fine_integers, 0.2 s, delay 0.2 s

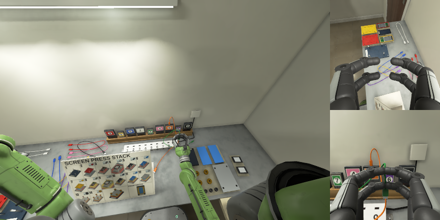R 522 -176 152, 100 -5 8, -5 -100 1, 0, tips 19 -5 131, 18 5 132, -18 8 132, -18 -7 132. L 356 591 329, 16 62 -77, 97 -26 0, 20, tips 18 18 131, 18 -18 130, -18 -18 130, -18 18 130. Base. Camera 112 -12 805, 71 -11 -69, -15 -99 0
52240,-17587,15192,20981,-409,22811,0,1862,-520,13103,1842,518,13160,-1842,772,13155,-1842,-697,13179,35609,59147,32877,-20702,-15934,-7538,1994,1842,1814,13071,1842,-1780,13039,-1842,-1780,13039,-1842,1784,13039,0,0,0

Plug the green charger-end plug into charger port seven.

54461,-12522,11122,21039,-458,22830,17,1892,1876,10820,1842,-2920,9505,-1842,-2720,9576,-1842,2821,9592,35734,59155,32826,-20702,-15938,-7537,1968,1842,1820,13071,1842,-1824,13056,-1842,-1824,13056,-1842,1827,13055,-12,5,1
